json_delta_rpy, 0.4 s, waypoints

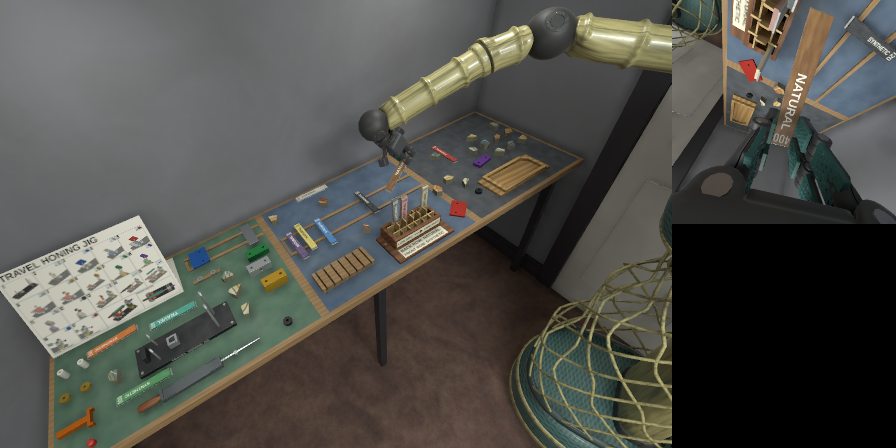R 868 72 288, -10 -63 -77, 99 -17 0, 24. Base. Camera 415 940 954, 49 -52 -71, -80 -59 -11

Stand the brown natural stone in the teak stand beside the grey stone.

{"arm": {"position": {"x": -29.0, "y": 66.3, "z": 25.7}, "rotation": {"roll": -13.1, "pitch": 2.2, "yaw": 28.7}, "grip": 0.15}}
